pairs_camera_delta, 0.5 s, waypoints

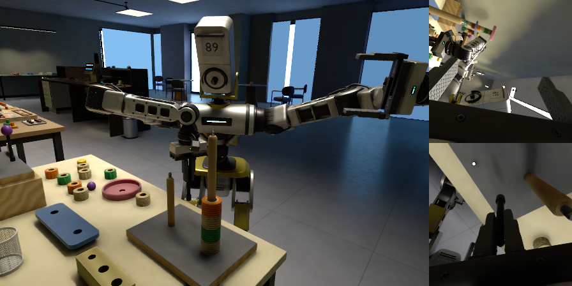R -85 113 866, -3 96 28, -85 13 -52, 10. L 315 -128 584, -99 -7 9, 3 -91 -41, 110. Base. Camera 533, 2 -96 -28

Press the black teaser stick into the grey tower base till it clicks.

R: position x=+56 y=+50 z=-7 rotation rx=-0.3 ry=-8.1 rz=-2.8 grip=-10 | L: position x=+0 y=+0 z=+0 | base forward=+0 left=+0 turn_left=+0.0
